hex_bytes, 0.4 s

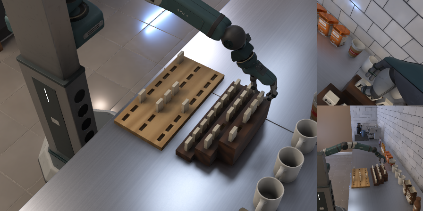R 319 1089 974, 4 100 3, 82 -2 -57, 26, tips 15 26 124, 24 67 125, 6 67 126. Base. Camera 2099, -2 76 65, 100 2 0

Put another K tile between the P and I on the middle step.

7AC5DB68380B7F9804B9A800800800800800800800800800800800800
